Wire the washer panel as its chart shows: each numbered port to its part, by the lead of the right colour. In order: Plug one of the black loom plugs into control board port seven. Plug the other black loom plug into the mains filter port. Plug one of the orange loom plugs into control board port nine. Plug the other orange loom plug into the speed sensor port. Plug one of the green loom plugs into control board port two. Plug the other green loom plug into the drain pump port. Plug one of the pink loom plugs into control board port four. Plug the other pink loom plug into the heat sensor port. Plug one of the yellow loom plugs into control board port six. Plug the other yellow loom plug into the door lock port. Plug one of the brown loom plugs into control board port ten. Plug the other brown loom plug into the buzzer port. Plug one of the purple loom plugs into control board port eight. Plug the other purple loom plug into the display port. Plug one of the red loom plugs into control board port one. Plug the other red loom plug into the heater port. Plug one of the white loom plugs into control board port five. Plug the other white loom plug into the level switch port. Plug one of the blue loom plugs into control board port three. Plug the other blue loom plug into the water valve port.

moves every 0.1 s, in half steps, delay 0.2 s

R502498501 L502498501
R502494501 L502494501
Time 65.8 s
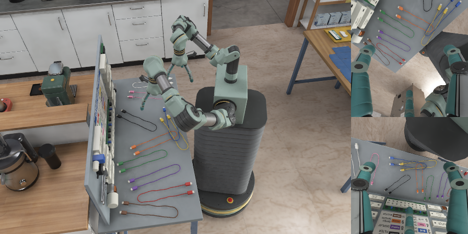C548 R495773575500600500486500401142t500418647i571541647m429541647e500733642 L468757502500600500514500599142t500582647i571459647m429459647e505725449

R502482501e498486501 L502482501e497486503
R502466501e498470501 L503466503e497468503
R504450501e500454500 L505448503e497452503
R505438503e504444501 L505436503e500444506
R505440503e502446501 L504438501e500446506
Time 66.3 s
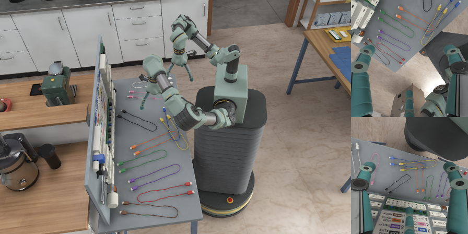C548 R495769575500600500486500401142t500418647i571541647m429541647e500728642 L468753502500600500514500599142t500582647i571459647m429459647e505720449

R503444503e501450502 L502444501e497448505
R502448501e498452501 L502448501e497450503
R501448502e498452501 L502448501e497450503
R502450501e498452501 L502448501e497450503
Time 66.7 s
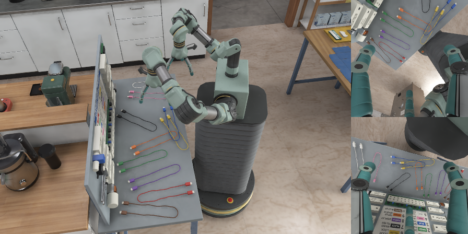C548 R495759575500600500486500401142t500418647i571541647m429541647e501718642 L468743502500600500514500599142t500582647i571459647m429459647e505711450

R502450501e498454501 L503450503e494452502
R504450501e498452501 L503450503e494452502
R502450501e498452501 L503450503e494452502
R503454503e496456501 L504454501e494454500
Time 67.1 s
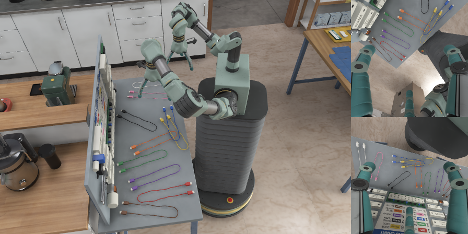C548 R495750575500600500486500401142t500418647i571541647m429541647e501709642 L468734502500600500514500599142t500582647i571459647m429459647e505702450

R503466503e493466504 L504464501e491462497
hold
hold
hold
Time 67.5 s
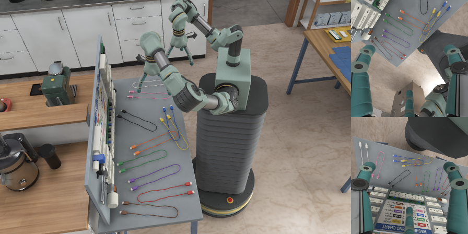C548 R495742575500600500486500401142t500418647i571541647m429541647e500702642 L468727502500600500514500599142t500582647i571459647m429459647e505694449

hold
R504494501
hold
hold
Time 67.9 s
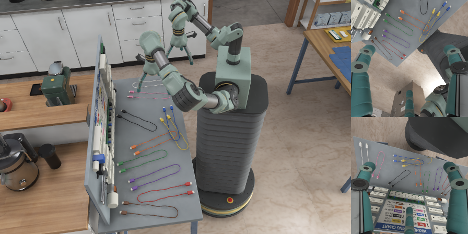C548 R494742575500600500486500401142t500418647i571541647m429541647e500703642 L468727502500600500514500599142t500582647i571459647m429459647e505695449

B500501505
B499501513
B499502523
B498503532
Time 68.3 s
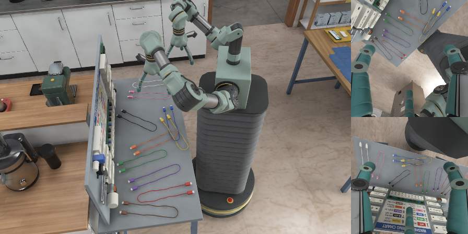C548 R495742574500600500487500401142t500418647i571541647m429541647e499702641 L468726501500600500513500599142t500582647i571459647m429459647e506695447

B498505542
B497506550
B497506558
B497507565
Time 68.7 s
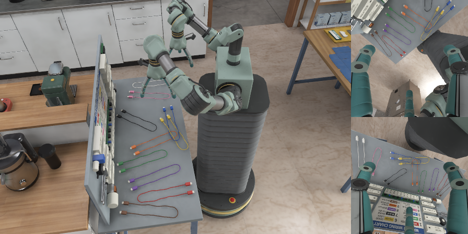C548 R493742566500600500497500400142t500418647i571541647m429541647e490702630 L474726490500600500503500600142t500582647i571459647m429459647e519695439

B497507571
B496508576
B495508581
B495509584
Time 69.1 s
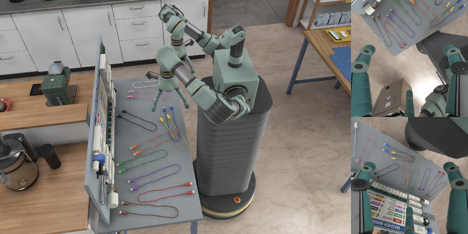C548 R493742547500600500516500401142t500418647i571541647m429541647e477702610 L489727470500600500484500599142t500582647i571459647m429459647e544695428

L505496503 B495509586
B496509586
B496509586
B496509585
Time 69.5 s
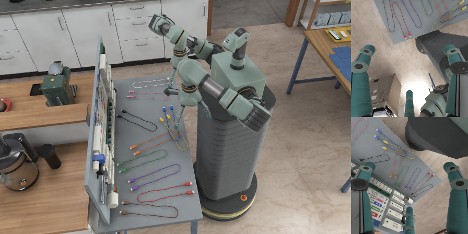C548 R498742526500600500539500408142t500418647i571541647m429541647e468702582 L513726449500600500461500592142t500582647i571459647m429459647e576695422

B495509582
B495508578
B496508573
B497507568
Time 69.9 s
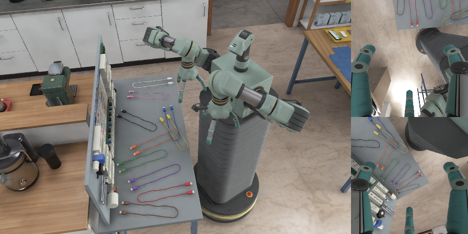C548 R508742505500600500560500420142t500418647i571541647m429541647e465702554 L540727435500600501440500580142t500582647i571459647m429459647e608695423

B497507561
B497506553
B498505544
B498503536
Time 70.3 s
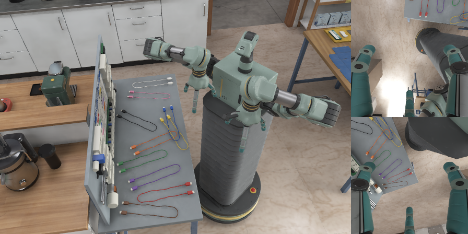C548 R519742492500600500574500433142t500418647i571541647m429541647e467702532 L564726428500600500426499567142t500582647i571459647m429459647e631695429

B499503527
B499502517
hold
hold
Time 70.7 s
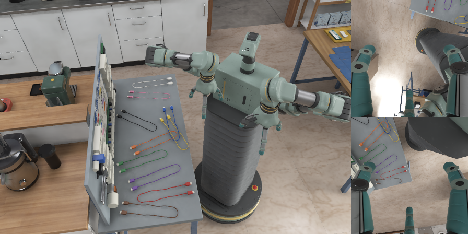C548 R526742486500600500580500440142t500418647i571541647m429541647e470702522 L576726427500600500420500560142t500582647i571459647m429459647e641695433

hold
hold
hold
hold
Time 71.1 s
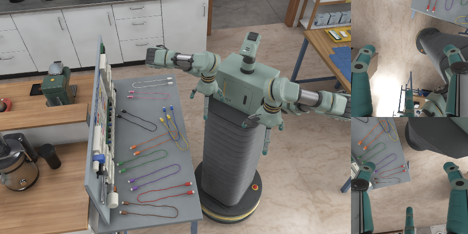C548 R526742485500600500580500440142t500418647i571541647m429541647e470702522 L577726427500600500420500559142t500582647i571459647m429459647e641695434

hold
R499500504
R497502505501496496500
R495506504502494491500
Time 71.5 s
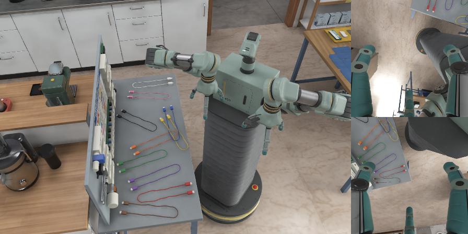C548 R526742485500600500580500440142t500418647i571541647m429541647e470702522 L577726427500600500420500559142t500582647i571459647m429459647e641695434

R493510504502488487500
R491516505503486482500e471530509
R490520507503482476500e465538515
R490524507502478472500e459548517
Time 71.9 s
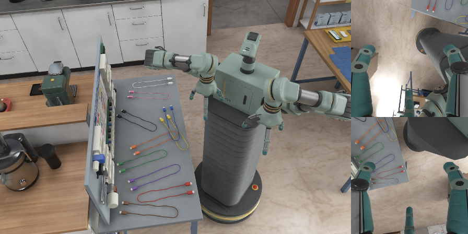C548 R525744485505600501583496444142t500418647i571541647m429541647e466706523 L577726427500600500420500559142t500582647i571459647m429459647e641695434

R488528508500476466500e454560520
R488530508499474461500e451570523
R486534510497474455500e447576533
R486534510496472451500e446584537
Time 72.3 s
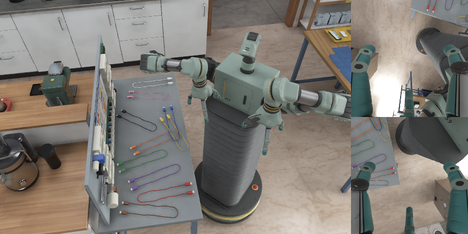C548 R524748486523597505588481456142t500418647i571541647m429541647e459716526 L577726427500600500420500559142t500582647i571459647m429459647e641695434

R485536513490474447500e447590547
R485534513487476443500e450596555
R485534513482482439500e453600566
R483532512477486438500e458604575
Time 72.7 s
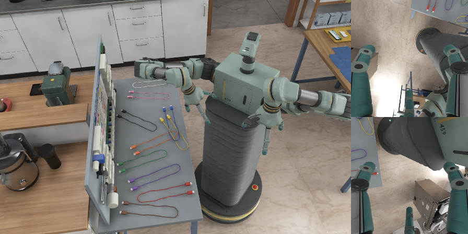C548 R522755488551586508584453472142t500418647i571541647m429541647e449731535 L577726427500600500420500559142t500582647i571459647m429459647e642695434

R478532511473494437500e464604588
R474530510467502439500e473602596
R467530508465512440500e481594610
R459530508462520445500e492586613
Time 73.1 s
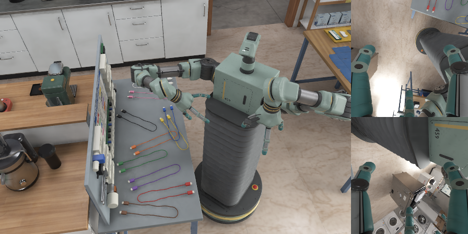C548 R519760489579561502561422487142t500418647i571541647m429541647e442750550 L577726427500600500420500559142t500582647i571459647m429459647e642695434

R449532505462530449500e501574621
R440534503462540457500e510562624
R430544504466548464500e518548630
R419550508470556476500e527530630
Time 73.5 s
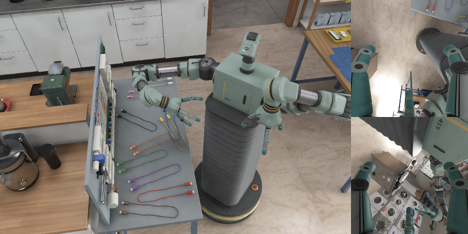C548 R512765489594529479530405502142t500418647i571541647m429541647e442763572 L577726427500600500420500559142t500582647i571459647m429459647e642695434

R410560513475562487500e533510630
R401570519482568497500
R394582530490570507500
R392590543499570519500
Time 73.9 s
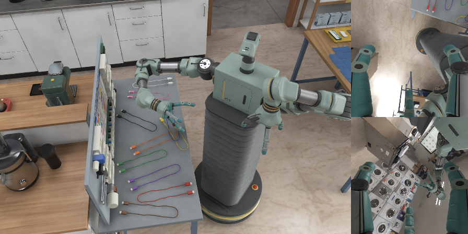C548 R496774489582508444518402512142t500418647i571541647m429541647e447766596 L577726427500600500420500559142t500582647i571459647m429459647e641695434

R390598558509566529500
R392602572520562538500
R396604590530556543500e542414564 Le498500499
R403602607540548549500e540402551
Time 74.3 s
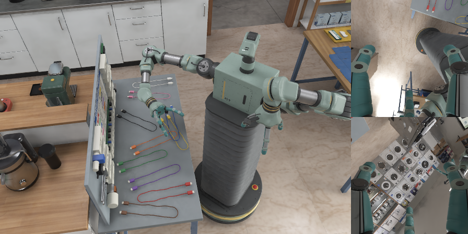C548 R475791496550516415533405501142t500418647i571541647m429541647e456756614 L576726427500600500420500559142t500582647i571459647m429459647e641695434

R409598621549540550500e535394531
R419588633553530551500e532396515
R428578643559522551500e527394500
R438566648564514547500e523394485
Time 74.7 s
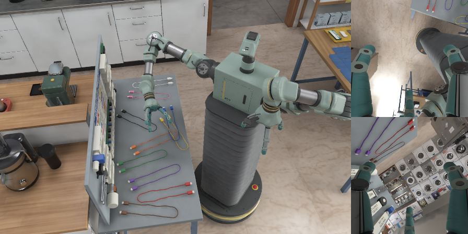C548 R456811516515548413554423467142t500418647i571541647m429541647e463738622 L576726427500600500420500559142t500582647i571459647m429459647e641694433

R447550650568508544500
R455534649568502540500
R462520645569496536500e508408450
R471508638567492530500e505416442
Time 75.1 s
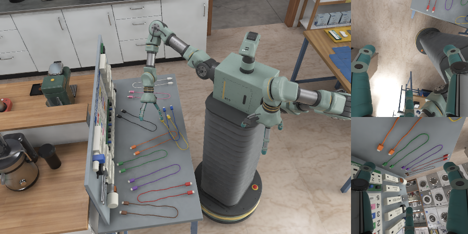C548 R443824543490578438568460439142t500418647i571541647m429541647e467720618 L576726427500600500420500559142t500582647i571459647m429459647e641695434

R477498632568488525500e502426439
R482490627567486522500e501432433
R486480607559486516500e499444434
R488476593552486514500
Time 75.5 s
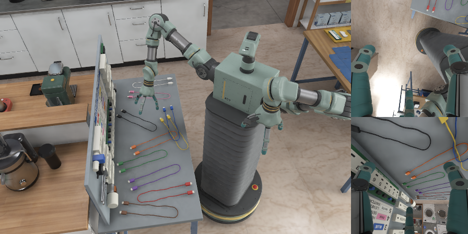C548 R437826568476593473575500434142t500418647i571541647m429541647e468706609 L576726427500600500420500559142t500582647i571459647m429459647e641695434

R491474582547486509500
R494474569542488506500e495468443
R496474556537490504500e496474451
R498478542528492504500e497482463
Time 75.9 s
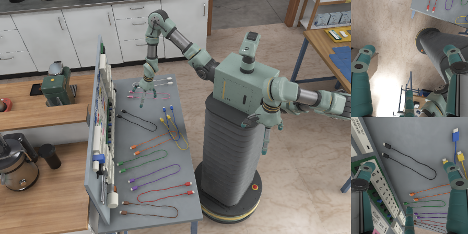C548 R434823586470595501580526446142t500418647i571541647m429541647e468699598 L576726427500600500420500559142t500582647i571459647m429459647e641695434

R500480534522494504500e496486468
R501486523515496502500e497492476
Re497496484
hold
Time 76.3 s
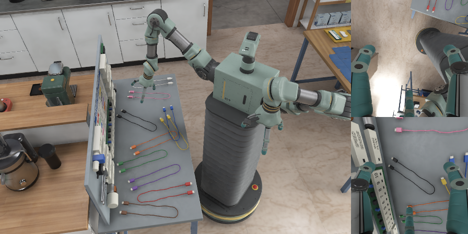C548 R433819594467593516582536455142t500418647i571541647m429541647e468696593 L576726427500600500420500559142t500582647i571459647m429459647e641695434

hold
R502496501
hold
hold
hold
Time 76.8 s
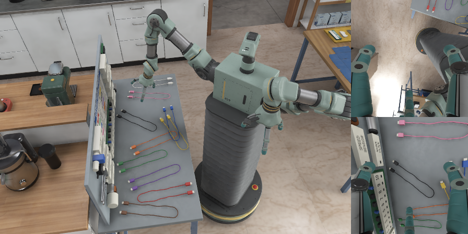C548 R433818594467593518582537456142t500418647i571541647m429541647e468696593 L576726427500600500420500559142t500582647i571459647m429459647e641695434

hold
R505496503
R505494503
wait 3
R487518498503500510500t500504500i497498500m503498500 L502502501500498500500
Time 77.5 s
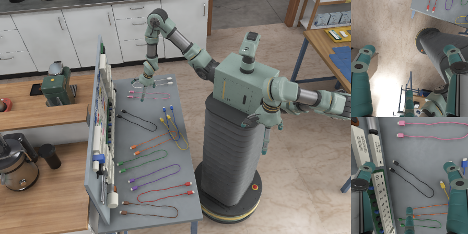C548 R434818595467593518582537456142t500418647i571541647m429541647e469695593 L576726427500600500420500559142t500582647i571459647m429459647e641695434

R468540497507502517500t500512500i490494500m510494500 L502504501502496499500
R446566493511504528500i490494500m510494500 L502512501504490499500
R431578492515504535500t500510500i491495500m509495500 L501518502504484501500
R420586484518504538500t500507500i491495500m509495500 L498528501506478500500
R415586480519502536500t500506500i491495500m509495500 L498534501508474500500
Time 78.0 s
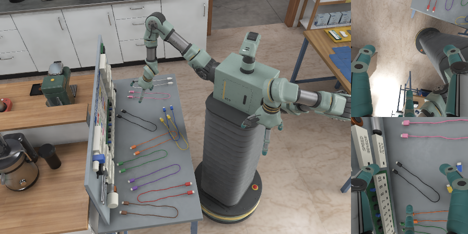C548 R427826594458588522577548457125t500429647i561535647m439535647e460710599 L577728427500600502417499556142t500582647i571459647m429459647e641696432

R418578479517502530500t500505500i491495500m509495500 L500538500510472499500
R427570478514502527500t500506500i491495500m509495500 L502538501510470499500
R437562484513502523500t500507500i491495500m509495500 L504536501510472499500
R445556491512502519500t500508500i491495500m509495500 L505532503508474500500
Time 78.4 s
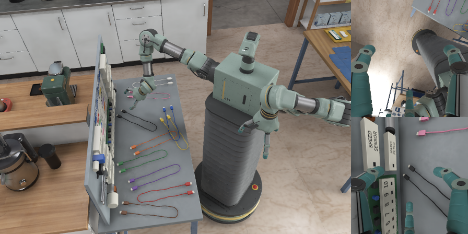C548 R411841590442574532564567463105t500437647i551530647m449530647e452739605 L575734427500600507409497542142t500582647i571459647m429459647e641701428

R453550497512502517500t500508500i490494500m510494500e564706575 L502530501508476500500
R457550496509500516500t500508500i490494500m510494500e561686536 L501528502506478500500
R462554491508498512500t500508500i490494500m510494500 L500534500510474499500
R466564491t500508500i489494500m511494500 L499544498512468498500
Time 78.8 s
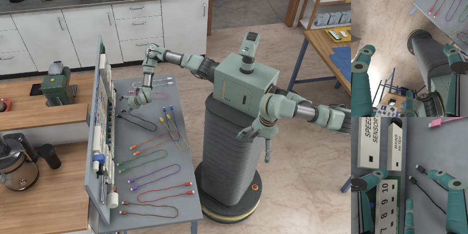C548 R400851589434565539556576467082t500446647i540523647m460523647e461773618 L575740428499599512404496527142t500582647i571459647m429459647e642706425

R477552494t500511500i489494500m511494500 L499552498514462498500
R489528497t500512500i489493500m511493500 L500554500512460498500
Rt500512499i495497499m505497499 L502554501512460498500
Rt500513499i494497499m506497499 L503552503512460498500
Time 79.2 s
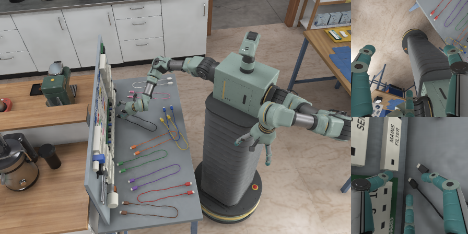C548 R394862588432561540553579469056t500458647i528516647m472516647e465789616 L574749428497598519400496506142t500582647i571459647m429459647e643714421

Rt500510500i498499500m502499500 L503554503514460498500
Rt500506498i489494496m511494496 L501554502514458498500
R502498499t500502500i499499500m501499500 L500556500514458498500
Rt500505499i495497498m505497498 L498554501515458500500
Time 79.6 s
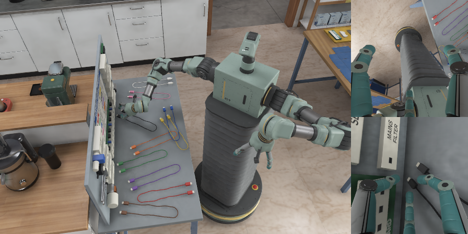C548 R394862588432561540553579469037t500472646i522513647m478513647e465789616 L574759428493596525402498481142t500582647i571459647m429459647e646722418

Rt500513496i488493494m512493494 L500554500515460500500
Rt500500501i500500501m500500501 L500554500512460498500
Rt500504499i494497498m506497498 L501554502512460498500
Rt500495503i509505504m491505504 L501554502512460498500
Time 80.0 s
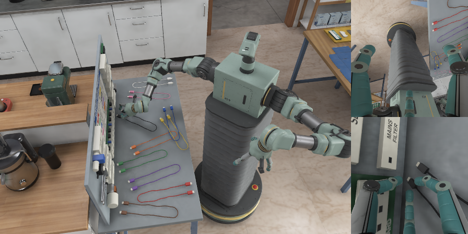C548 R394862588432561540553579469017t500481644i513507643m487507643e465789616 L573769428487594531410502456142t500582647i571459647m429459647e650731417

L501554502515460500500
L501554502514458498500
L501554502514458498500
L501554502512460498500
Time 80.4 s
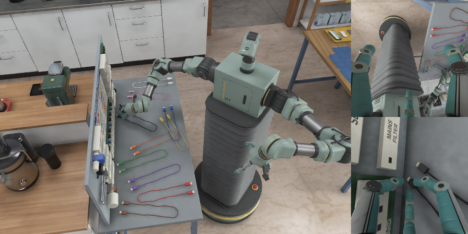C548 R394862588432561540553579469028t500477646i518511646m482511646e465789616 L573779428479592535424507436142t500582647i571459647m429459647e654738416

L501554502513460500500
L501552504513460500500
L501552504514460498500
L499552502514460498500
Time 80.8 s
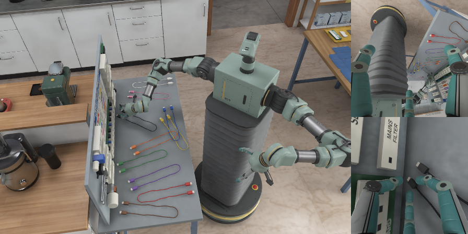C548 R394862588432561540553579469031t500476647i520512646m480512646e465789616 L572789428471589536443514419142t500582647i571459647m429459647e659745418

L499550502512462498500
L501546502510466499500e519518509
L501536502508472500500
L501528502508476500500
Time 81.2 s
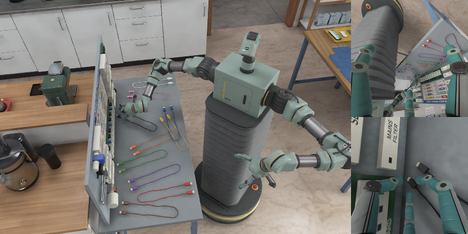C548 R394862588432561540553579469031t500476647i520512646m480512646e465789616 L571798429464586535464522409142t500582647i571459647m429459647e663750419

L501520502506482500500
L502514501504488499500
L502508501
L502502501500498500500
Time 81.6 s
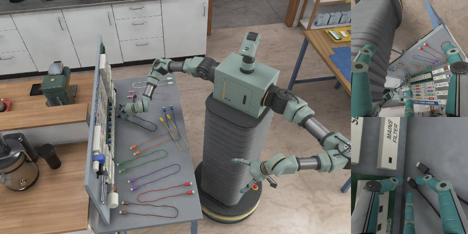C548 R394862588432561540553579469031t500476647i520512646m480512646e465789616 L571804429459585534477527406142t500582647i571459647m429459647e664752420

hold
hold
hold
hold
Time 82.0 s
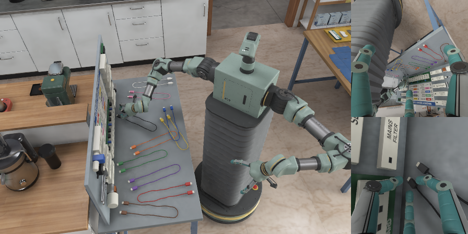C548 R394862588432561540553579469031t500476647i520512646m480512646e465789616 L571805429459585533479527406142t500582647i571459647m429459647e665752420

L502496501
L504496501
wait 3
R514486519
R525480534499498498500
R533490546
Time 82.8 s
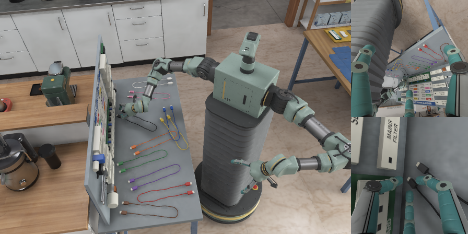C548 R395862588432561540553579469031t500476647i520512646m480512646e465788616 L571804429459585533479527406142t500582647i571459647m429459647e665752420

R530508545499498498500 L503496503
R522514531
R511506515
hold
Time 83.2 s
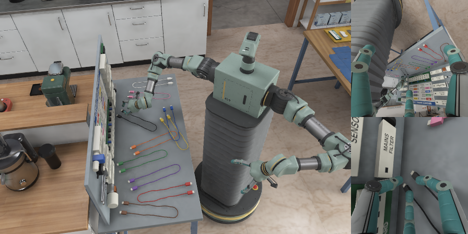C548 R400862596432562539554578470031t500476647i520512646m480512646e464779620 L571804429459585533479527406142t500582647i571459647m429459647e665752420

hold
hold
R497486490
R491476476
R478476454
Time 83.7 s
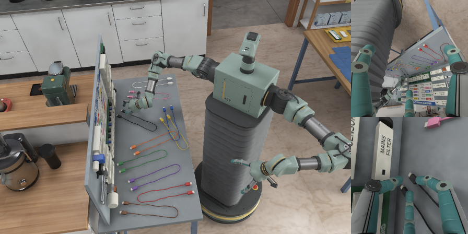C548 R400863596432562539554578470031t500476647i520512646m480512646e464779620 L571804429459585533479527406142t500582647i571459647m429459647e665752420

R472488442
R473506445
R478518461
R488518481501500502500
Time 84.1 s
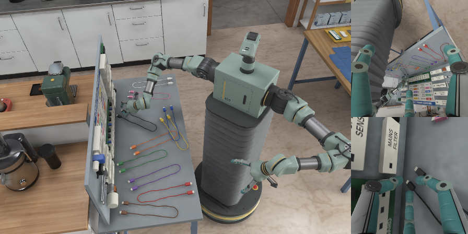C548 R396860588432562539554578470031t500476647i520512646m480512646e464786616 L571804429459585533479527406142t500582647i571459647m429459647e665752420

R496508493
hold
L502498501
hold
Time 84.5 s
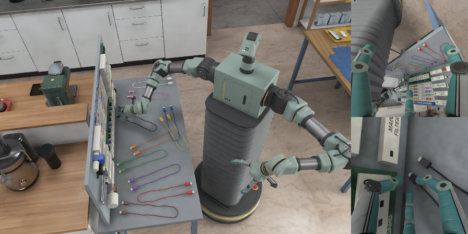C548 R393863584432562539554579470031t500476647i520512646m480512646e465792614 L571804429459585533479527406142t500582647i571459647m429459647e665752420

R499498502
R488502508
R476510511498500501500
R471518515
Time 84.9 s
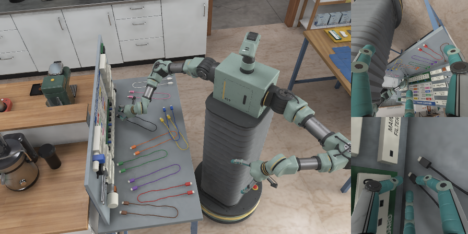C548 R393863584432562539554579470031t500476647i520512646m480512646e465792614 L571804429459585533479527406142t500582647i571459647m429459647e665752420

R472524512
R484528509
R495528504
R502524501
